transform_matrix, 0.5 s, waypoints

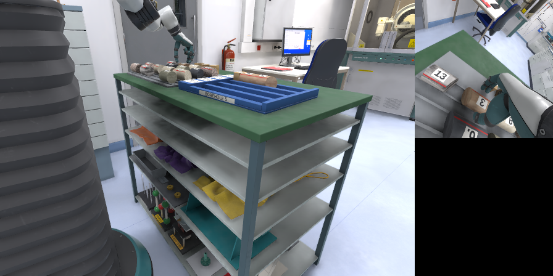R 447 -667 952, -2 9 -100, 15 -98 -9, 56, tips 15 11 124, 24 82 126, 6 82 126, -10 41 66, -22 39 60. Base. Camera -712 -169 1060, 79 -45 -41, -49 -87 1
matrix: 0.989 0.149 -0.016 0.447 0.149 -0.985 0.090 -0.667 -0.003 -0.092 -0.996 0.952; gripper: 0.056; thumb: 0.015 0.011 0.124; index: 0.024 0.082 0.126; middle: 0.006 0.082 0.126; ring: -0.010 0.041 0.066; little: -0.022 0.039 0.060
base: 0.000 0.000 0.000

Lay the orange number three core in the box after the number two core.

matrix: 0.990 0.140 -0.011 0.445 0.141 -0.986 0.085 -0.668 0.001 -0.086 -0.996 0.922; gripper: 0.057; index: 0.024 0.083 0.126; ring: -0.010 0.041 0.065; little: -0.021 0.039 0.060
